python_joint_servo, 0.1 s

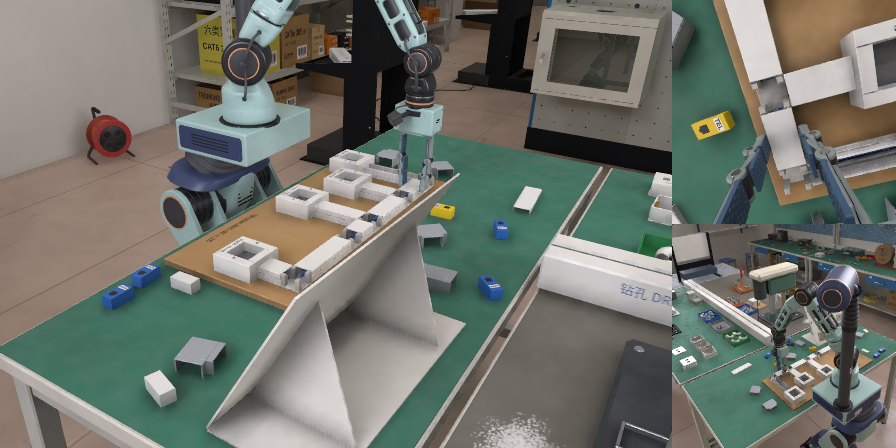R joints -30 28 -17 120 15 34 93, 428 112 55, 0 0 -100, -100 0 0, 42. Torso joints 333. Base. Camera 976 -1149 613, -46 77 -45, 85 52 2
arm.servo_j([-0.526, 0.495, -0.296, 2.093, 0.255, 0.587, 1.622])
arm.gripper.move(0.042)
torso.move(0.333)
base.move(0.000, 0.000, 0.000)

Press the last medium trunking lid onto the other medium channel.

arm.servo_j([-0.526, 0.496, -0.298, 2.086, 0.254, 0.600, 1.623])
arm.gripper.move(0.055)
